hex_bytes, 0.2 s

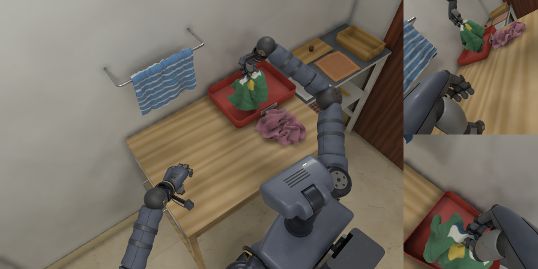R 121 1034 1039, 8 99 -12, -54 14 83, 0, tips 16 46 122, 22 59 126, 4 56 124, -13 52 121, -28 54 109. L -148 1094 564, 10 97 24, -36 26 -90, 50, tips 15 -14 124, 21 -79 125, 4 -79 125, -13 -80 121, -28 -82 109. Base. Camera 2099, -7 81 58, 100 8 0

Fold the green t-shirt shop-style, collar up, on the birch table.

7FD80980B800800800FFF8008008008008008008008008008008008008008008008008008008008008007A3800800800800800800800800800800800800800800800800800800
